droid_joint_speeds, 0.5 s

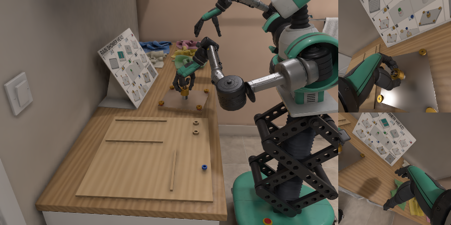R joints 75 99 -35 131 -88 80 -143, 400 -328 238, 0 0 -100, 100 0 0, 96, tips 15 -12 123, 21 106 124, 4 106 125, -13 107 122, -28 104 102. L joints 81 17 -74 104 37 -105 89, 506 -27 72, 0 -2 -100, -96 -27 0, 32, tips 14 -24 124, 24 -70 125, 6 -71 125, -10 -40 65, -22 -39 59. Torso joints 212. Base. Camera 446 1185 625, 10 -87 -49, -100 -10 -3

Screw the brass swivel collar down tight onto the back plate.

[0.00, 0.00, 0.00, 0.00, 0.00, 0.00, 0.00, 0.00, 0.000, 0.000, 0.000, 0.000, 0.000, 0.000, 0.000, 0.000, 0.000, 0.000, 0.000, 0.000, 0.000, 0.000, 0.000, 0.00, 0.06, 0.00, 0.06, 0.01, 0.11, -0.14, 0.84, 0.002, -0.015, -0.004, -0.003, 0.012, -0.004, -0.002, 0.012, -0.004, 0.000, 0.000, -0.008, 0.000, -0.001, -0.007, 0.000, 0.000, 0.000, 0.000]
